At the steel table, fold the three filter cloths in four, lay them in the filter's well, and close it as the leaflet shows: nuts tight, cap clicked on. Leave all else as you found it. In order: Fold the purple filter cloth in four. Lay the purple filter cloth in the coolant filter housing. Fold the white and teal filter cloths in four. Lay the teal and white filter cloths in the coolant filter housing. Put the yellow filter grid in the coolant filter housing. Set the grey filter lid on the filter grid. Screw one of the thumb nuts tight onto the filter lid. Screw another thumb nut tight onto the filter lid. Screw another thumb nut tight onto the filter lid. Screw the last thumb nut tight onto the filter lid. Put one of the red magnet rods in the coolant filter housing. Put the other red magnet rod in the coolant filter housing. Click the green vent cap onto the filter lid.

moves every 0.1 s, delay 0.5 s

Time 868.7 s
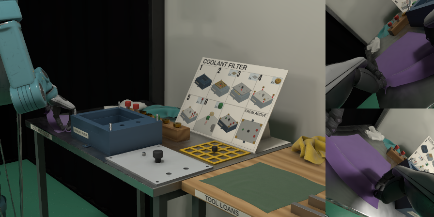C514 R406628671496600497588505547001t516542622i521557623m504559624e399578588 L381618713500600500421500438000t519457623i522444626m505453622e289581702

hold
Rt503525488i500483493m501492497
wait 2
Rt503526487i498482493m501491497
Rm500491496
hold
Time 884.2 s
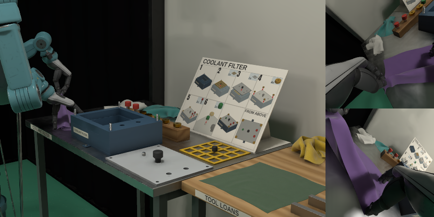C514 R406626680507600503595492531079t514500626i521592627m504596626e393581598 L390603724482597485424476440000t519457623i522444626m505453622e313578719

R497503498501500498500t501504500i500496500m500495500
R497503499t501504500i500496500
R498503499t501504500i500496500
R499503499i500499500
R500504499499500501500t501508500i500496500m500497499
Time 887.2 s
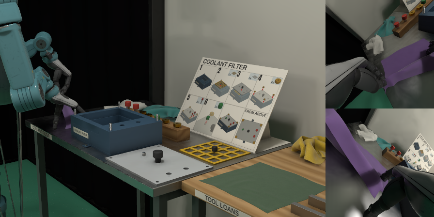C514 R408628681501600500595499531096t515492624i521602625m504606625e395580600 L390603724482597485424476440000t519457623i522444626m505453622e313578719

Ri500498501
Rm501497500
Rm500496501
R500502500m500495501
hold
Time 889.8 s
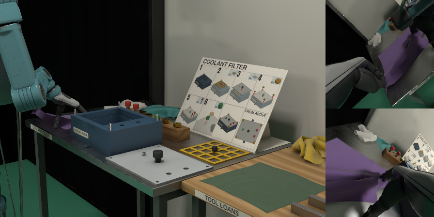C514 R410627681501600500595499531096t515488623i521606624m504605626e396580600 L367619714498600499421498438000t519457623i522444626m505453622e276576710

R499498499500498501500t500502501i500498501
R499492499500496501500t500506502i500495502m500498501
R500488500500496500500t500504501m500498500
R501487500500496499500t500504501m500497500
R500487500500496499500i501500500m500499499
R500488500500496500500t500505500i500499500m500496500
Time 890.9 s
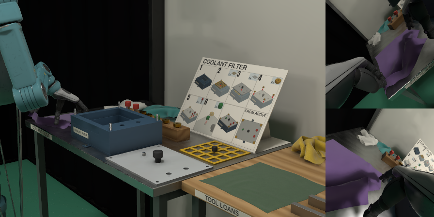C514 R410622681502600501592498538093t515493624i521600626m504601625e398580599 L364621713500600500421500438000t519457623i522444626m505453622e272575709

R500500501500495499500t500503500i500498499m500495500
R500500501500495499500t500501499i500492499m500495500
R499500501501496500500t500501499m500495500
R499500501501496500500t500503500i500494499m500495500
R499500501500495499500t500504500m500495500
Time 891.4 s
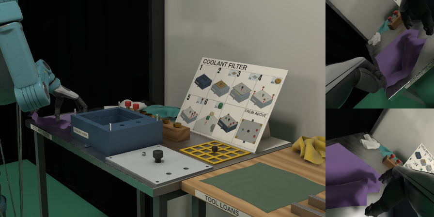C514 R409620682502600501589497545081t515499625i521596626m504595625e399579597 L364621713500600500421500438000t519457623i522444626m505453622e272575709

R500499502500495499500t500505500i500494500m500495500
R500499501501495500500t500507500i500495500m500495500
R499500501501496500500t500504500i501495500m500495500
R499500501500496499500t500506500i500495500m500495500e507497498
R500500501500495499500i500495500m500495500
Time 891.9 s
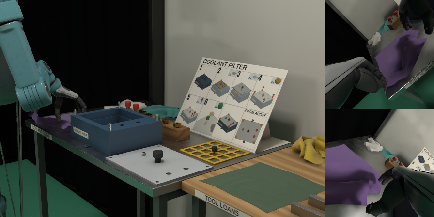C514 R409620682503600502585496553071t515504624i521591625m504589625e401578596 L364621713500600500421500438000t519457623i522444626m505453622e272575708

R500500501501495500500t500506500i500495500m500495500
R499500501501495500500i500495500m500495500
R499500501500495499500t500506500i500495500m500495500
R499500501500495499500t500504500i500495500m500495500
R499500501500496500500t500504500i500495500m500495500
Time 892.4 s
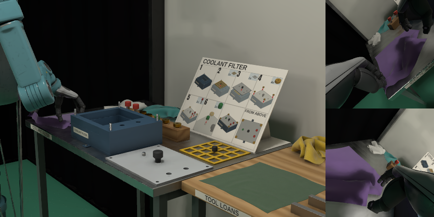C514 R409620683504600503580495560056t515511624i521582625m504582625e404577595 L364621713500600500421500438000t519457623i522444626m505453622e272575708

R500503501t500504500i500495500m500496500
R500507500t500504500
R500510500
R500510500t500507499i500496499m500497499
R500509500t500501500i500499500m500499500
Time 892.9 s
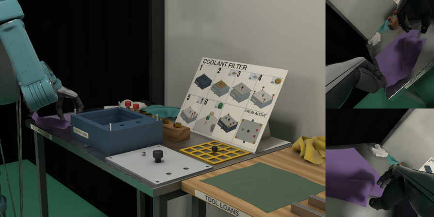C514 R408620683505600504575493566043t515518624i521576625m504575625e406576593 L364621713500600500421500438000t519457623i522444626m505453622e272575708

R500509500
R500508500m500501500
R500507500i500501500
R500506500
R500505500
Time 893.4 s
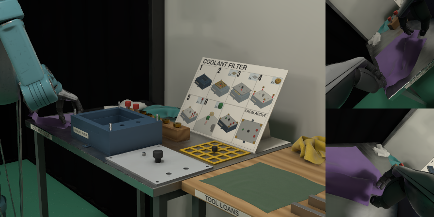C514 R408623684505600505573493568031t515524624i521569625m504570625e406576593 L364621713500600500421500438000t519457623i522444626m505453622e272575708

hold
hold
hold
R499503500503496496500
R498502499507493493500
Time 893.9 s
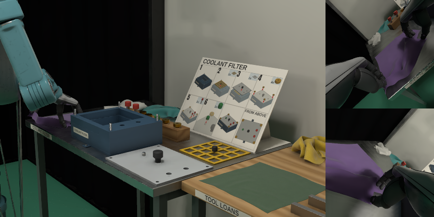C514 R408627684505600505573493568031t515524624i521570625m504569625e405577593 L364621713500600500421500438000t519457623i522444626m505453622e272575708

R497502498508492492500
R497502498507492493500t502500500
R495503495505495495500
R492503491e499498489
R490503488t501497501
R491503487t500495501
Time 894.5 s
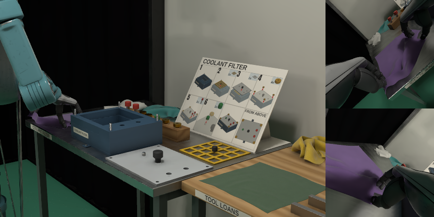C514 R408627684509599509569487571031t514524624i521570625m504570625e405576590 L364621713500600500421500438000t519457623i522444626m505453622e272575708

R490502487t500494501
R490502488
R490503488t500493501
R492503488t499493501
R495503492
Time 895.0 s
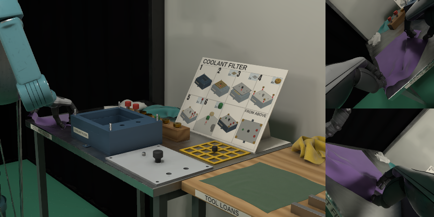C514 R405626681515597518562477575027t516527624i521570625m504570625e405575584 L364621713500600500421500438000t519457623i522444626m505453622e272575709

R498503496t499492502
Rt499492502
hold
Rt499492501
R500504499499499500500
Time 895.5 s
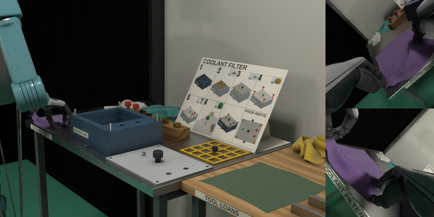C514 R400626675514597518562477575028t516526624i521570625m504570625e402575579 L364621713500600500421500438000t519457623i522444626m505453622e272575709

R499504499499494500500t499492501
R498504500499489501500
R498504500498486501500
R498504500498486501500
R499504500498486501500
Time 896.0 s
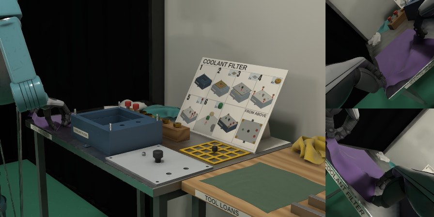C514 R400626675514597518562477575030t515525625i521570625m504570625e402574579 L364621713500600500421500438000t519457623i522444626m505453622e272575708

R499504501498486501500
R499505501495491502500e517493507
R500506501492497504500
R501506501490499504500t500493500
R501506500490500504500
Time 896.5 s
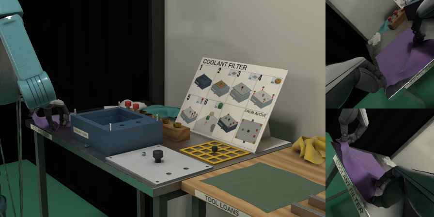C514 R399626676509598518546480587031t515524625i521570625m504570625e408572578 L364621713500600500421500438000t519457623i522444626m505453622e272575708

R500506499493500503500t501494500
hold
Rt501502500i500499500
Rt501509499i500496500m500498500
Rt501514497i500493498m500497499
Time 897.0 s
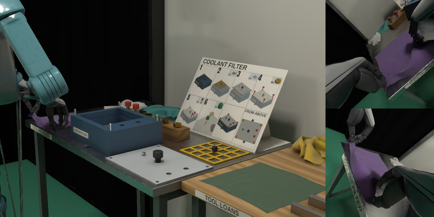C514 R398627676502600507537493593033t515522625i521570625m504570625e416569583 L364621713500600500421500438000t519457623i522444626m505453622e272575708

Rt502514497i500493498m500496499
Rt501510498i500494498m500496499
hold
Rt500503500i500497500m500497500
Rt500502500
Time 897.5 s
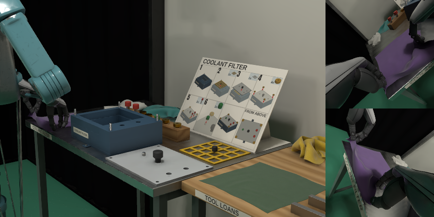C514 R398627676500600502537498593029t515524624i521568625m504569625e417569585 L364621713500600500421500438000t519457623i522444626m505453622e272575708

Rt500503500i500497500m500497500
Rt500503500i500497500m500497500
Rt500503500i500497500m500497500
Ri500497500m500497500
Rt500503500i500497500m500497500
Ri500497500
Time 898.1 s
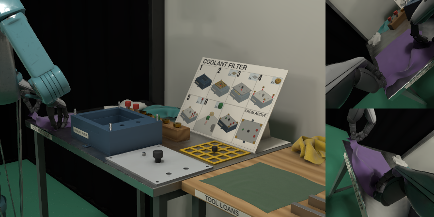C514 R398628676500600503537497593008t516538621i521559623m504563624e417569585 L364621713500600500421500438000t519457623i522444626m505453622e272575708

Rt500503499i500497499m500498499
Rt500504499i500496499m500497500
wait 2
Ri500496499m500499500
Rt501504499i499495499m500499500
hold
Rm500499500
Rt501505498i500495498m500498499
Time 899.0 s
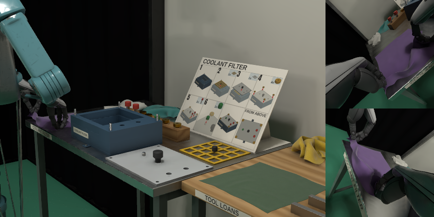C514 R398628676501600503537497593000t516543621i521555624m505556624e417569585 L364621713500600500421500438000t519457623i522444626m505453622e272575708

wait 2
R502497498499502500500t501504499 L502497501
R503493497499505500500 L504494501
R504491497500506500500 L505492501
R504489496500506500500 L505492501
R504485496499508500500 L505492501e507502504
R504479497499511500500t500496503i500500502m500499502 L505492500
R504477497499512500500 L505492501
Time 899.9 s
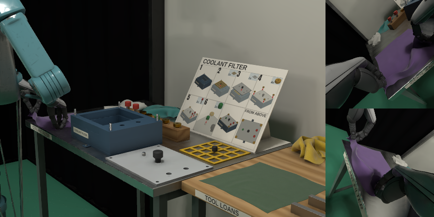C514 R398628676501600502538498593000t515544621i521553624m505553623e417569585 L364620713500600500421500438000t519457623i522444626m505453622e272575709

R504478496499511501500t500498503i500498501m500498502 L505493501
R503486498499507501500t501501501i500497500m500500501 L503496500
Rt501505498i500495498m500498499
R500500500t501511496i499491497m500496498
Rt501513495i499490496m500495498
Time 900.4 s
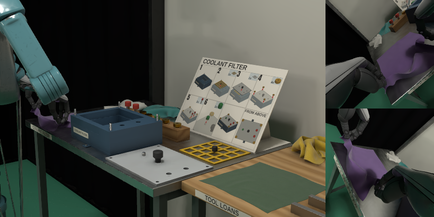C514 R401620674501600501551499586000t515544622i521554624m505553624e416569584 L367616713500600500421500438000t519457623i522444626m505453622e275576710

R500500500t501505499i500495499m500498500 Lt500472486i497524489
R501499501500501500500t501503499i500497499m499500500 L501505500t499477489i498521491m499502499
R502498502t501501500i500499499m500501500 L502512499t499480491i498519492m499501499
R503498502500502500500t501495500i500508501m500507500 L502517499t499482492i498518493m499501500
R504499502t500497500i500504500m500502500 L502518499t499484493i500517493m500500501
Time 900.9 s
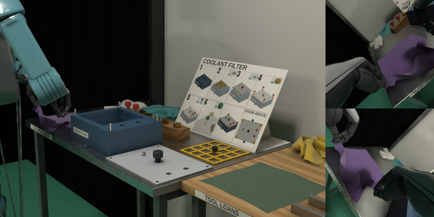C514 R402614673499600500560500580000t515542624i521551625m504551625e415570585 L368614713500600500421500438000t519457623i522444626m505453622e277577710

R503499502500502500500t501494500i500505500m500506500 L502518499t498485494i497515494
R503498502t500498500i500500499m500501500 L502517498t499485494
R503498502500502500500t500494500i500505499m500507500 L502512499t498488495i498513495m500498500
R504498502t500499500i500501500m500502500 Lt497495498i499508497m500496501
R504498503500502500500t500494500i500506500m500506500 Lt497507501i499498499m500489503
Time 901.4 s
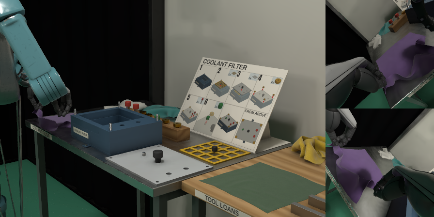C514 R403613673499600500561500579000t515541624i521553626m504552625e415570585 L369618713500600500421500438000t519456623i523444626m504453622e277577709

R504498503500502500500t500498500i500502500m500501500 Lt497506501i500500499m500493503
R503498502500502500500t500495500i500505500m500505500 Lt497511501i500496499m500489502
R503498502t500499500i500501500m500501500 Lt498505501i500498500m500497501
R503498502500502499500t500495500i500505500m500505500 L500499500t499507500i500495500m500494500
R503498502t500499500i500501500m500501500 Lt500502500i500498500m500499500
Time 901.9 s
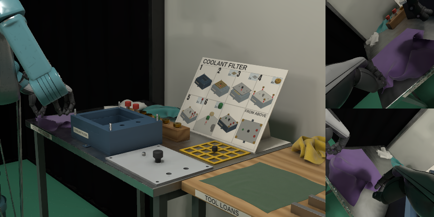C514 R404613674499600500564500577009t515535624i521559625m504559625e415570587 L370625713500600500421500438000t518457623i521443626m504451623e277577708

R503498502500502500500t500495500i500505500m500505500 Lt500505500i500494500m500494500
R504498503500502500500t500498500i500501500m500501500 Lt501502500i500497500m500497500
R504499503500502500500t500495500i500505500m500505500 Lt500505500i500495500m500494500
R503499502500502500500t500499500i500501500m500501500 L500499500t500502500i500498500m500498500
R505499503500503500500t500495500i500505500m500505500 L501495500t500505500i500495500m500495500
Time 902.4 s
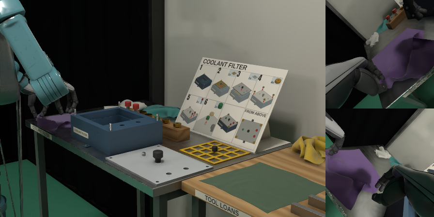C514 R406611676500600500566500575017t515531624i521563625m504563625e415571588 L370625713500600500421500438011t515466625i521440625m504441626e277577708

R509501506500505500500t501498500i500501500m500501500 L502488501t500502500i500498500m500498500
R511502508501506499500t501494500i500505500m500505500 L503484501t500506500i500495500m500495500
R511502508501507499500t500499500i500501500m500501500 L503483501t500501500i500498500m500498500
R511502508501507499500t500494500i500506500m500506500 L503483501t500506500i500495500m500495500
R511502508500506500500t500499500i500501500m500501500 L503484501t500510500i500491500m500491500
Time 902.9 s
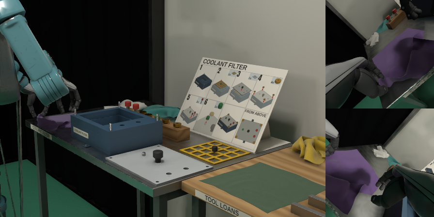C514 R408611677500600500569500572027t515526624i521568625m504568625e415571590 L370625713500600500421500438022t515472624i521434625m504434625e277577708

R512502508500506499500t500494500i500506500m500506500 L511489506t500511500i500490500m500490500
R512502508501507499500t500499500i500501500m500501500e501500510 L523495514501500500500i500493500e523504509
R512503508501507499500t500494500i500506500m500506500 L530499519501500499500e529504512
R511503508500506500500 L532500520
R510506507500504500500 L531500519501500499500
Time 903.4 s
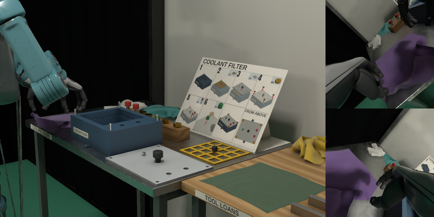C514 R413611681501600501577499564036t515522624i522572625m504572625e414572594 L371617713500600500421500438031t515476624i521429625m504430626e279578708

R507511505 L531500519501500498500
R506514504 L526505516
R505515504 L520513513
R506515504 L516518510
R506514503 L514519509
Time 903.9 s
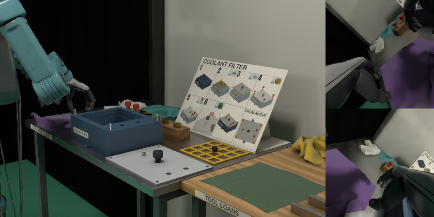C514 R419613685502600501584498555048t515515624i522579625m504579625e414573599 L382614721500600501421501438052t515487624i521420625m504420626e291580712

R504510502 L510513507
L504506503
hold
hold
R498506500 L500506498
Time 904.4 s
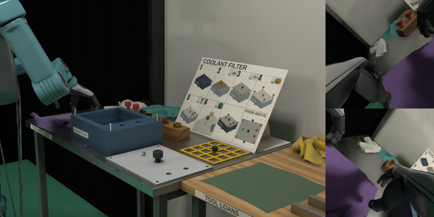C514 R423620688502600501584498554051t515514624i522580625m504580625e413573601 L395619729502600502421502438052t515487624i521420625m504420626e302580715

R496512499 L501512496
R496512499 L501512496
R498508499 L500508499
R500506500 L499506500
R500506500 L500505500
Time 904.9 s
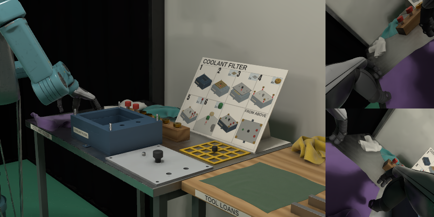C514 R424622688502600501584498554051t515514624i522580625m504580625e413574601 L398623730502600502421503438052t515487624i521420625m504420626e304580715

L499505500
hold
Rt501502500i500498500m500498500 Lt501497500i500502500m500503500
Rt501507500i499497500 Lt501493500i500504500
Rt501513499i499493499m500497499 Lt502487499i500508499m500504499
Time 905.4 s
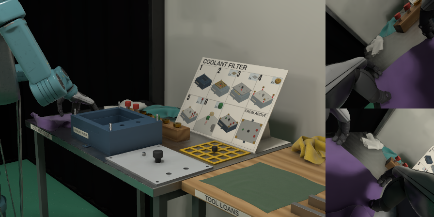C514 R423627688502600501584498554052t515514624i522580625m504580625e411574601 L398627729502600502421503438052t515487624i521420625m504420626e304580714

Rt502517498i499490499m500495499 Lt502482498i500510499m500505499
R501504500t502515498i500491499m500495499 L500504501t502484498i500509499m500506499
Rt501511498i500493499m500494499 Lt501489498i500507499m500506499
Rt500504500i500497500m500496500 Lt500496500m500505500
Rt500499501 Lt500501501i500501500
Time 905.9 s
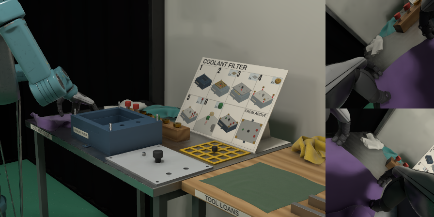C514 R423627688501600501584498554048t514515624i521578625m504579625e411574601 L398627729502600501421502438048t514485624i521422625m504422626e304580714

Rt499496502i500501501 Lt499504502
Rm500499501 Li500499501
Rt499494502i500502501m500500501 L499503500t499506501i500498501
Rt499491502i500503501m500501501 Lt499508501i500496501m500498501
Rt499490502i500504501 Lt499510502i500495501m500497501
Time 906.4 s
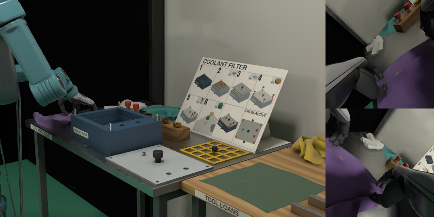C514 R423628688502600502584497554022t516533622i521568624m504572624e411575601 L398628729502600502421503438021t516468622i521434624m504430624e304580714

Rt500490501m500502500 Lt500510502
Rt500490501i501503500 Lt500510501i500496500m500497500
Rt500490501 Lt500509501
Ri501502500 Lt500509501i500499500m500499500
Rt500497501i500498500m500498500 Lt500503501i500503500m500503500
Rt500503500m500499500 Lt501496500m500502500
Rt501510499i499493499m500498500 Lt501489498i500507499m500503499
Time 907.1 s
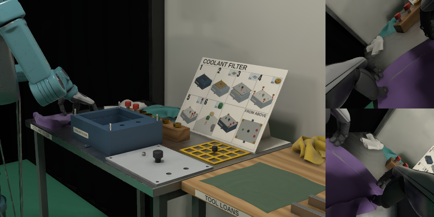C514 R423627688502600502584497554030t515527624i521571626m504572625e411574601 L398627730503600502421503438029t515473624i521429625m504428625e304580714

Rt501515497i499490498m500496499 Lt502483497i500509498m500505499
Rt502515497i499491498m500495499
Rt501511497i500493498m500495499 Lt501490498i499506499m500505500
Ri500495499m500496500 Li499504500m500504500
Rt500502500i500497500 Lt499500500i500502500m500502500
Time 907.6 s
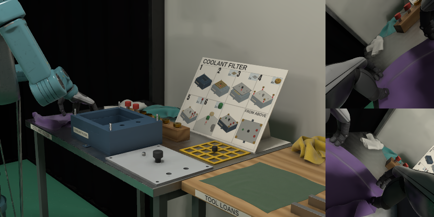C514 R423627688502600502584498554034t515522624i521572625m504572625e411574601 L398627730502600502421503438033t515477624i521429625m504429625e304580714

Rt500498502i500500501 Lt499503502i500500501
Rt500503500i500497500m500498500 Lm500501501
Rm500498500
Rt500506498i500495499m500497500 Lt500496499i500503499m500503500
R500503499t500506498i500495499m500497500 Lt501493498i500505499m500504499
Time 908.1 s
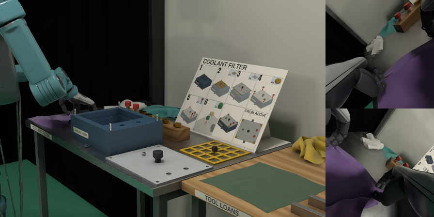C514 R423628688502600502584498554009t516539621i521561623m504566624e411575601 L398628730503600502421503438008t517460621i521439624m504435624e304580714

Rm500497500 Lt501492497i500506498m500504499
Rt500506499i500496499 Lt501493498
Rm500498500 L499503500t501493498i500505499m500502500
Ri500496499
Rt501506498i500495499m500498500 Lt501493498i500505499m500502500
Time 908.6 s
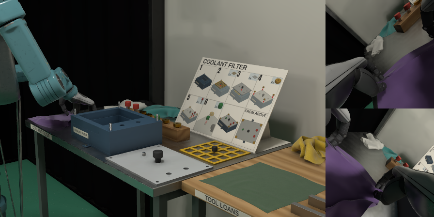C514 R423628688502600502584497554005t516540621i521558623m504562624e411575601 L398628730503600502421503438008t516462623i521440624m504437624e304580714

Rt501507498m500498500 Lt501492497i500506498
Ri499494499 Lm500503499
Ri499494498m500498499
Rt501508497m500497499
Ri500493498
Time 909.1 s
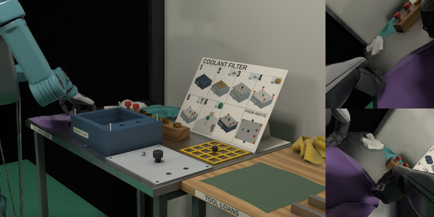C514 R423628688502600502584497554001t516542622i521557623m504559624e411575601 L398628729503600502421503438002t516459622i521442624m504441624e304580714

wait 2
R500503499
R500502498t501509497 L499502500
R500501498 L499501500
hold
Rm501497500 L499501500
hold
Ri499492497 L500501500
R500501499t501510497m500497499
R500499500 L500498500
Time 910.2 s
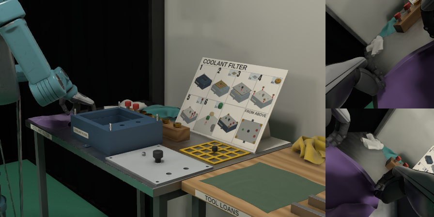C514 R423627688502600502584497554000t515542622i521556624m504558624e411575601 L398628729503600502421503438001t516459622i521443624m504442624e304580714

R500496500 L500496500
R501492500e505497500 L500492500
R501490499i500491497 L500489500
R500489499m500496498 L500488500
R500488500t501510496 L500489501e501499505
R500488501i499491497 L500489501e502499506
R501489500m500497499 L500489500
R501493500t501511496 L500493499
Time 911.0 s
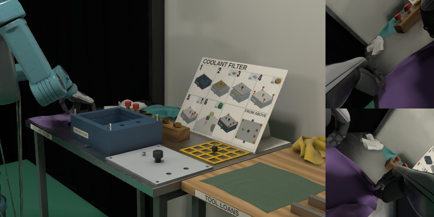C514 R423626688502600501584498554000t515542623i521556625m504557625e411574601 L398626729502600502421503438001t516459622i521443624m504442624e304580714

hold
hold
hold
Ri499491497
hold
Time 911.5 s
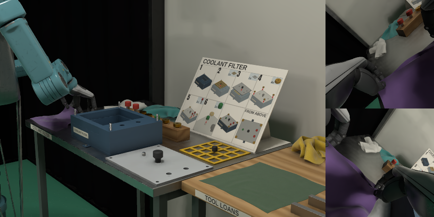C514 R423620688502600501584498554000t516542623i521556625m504556624e413573601 L398620730502600502421503438001t516458622i521443624m504442624e304580716

Rm500497499
hold
hold
Ri499490496
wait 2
R506491504500499499500m501497499 L503491502
R513483507501497499500 L507482504
R516479509501495499500 L508479504501500499500
R517479509501495499500 L508480504
R516479509501495499500 L507479504501500499500
R515479509501496499500 L508478505
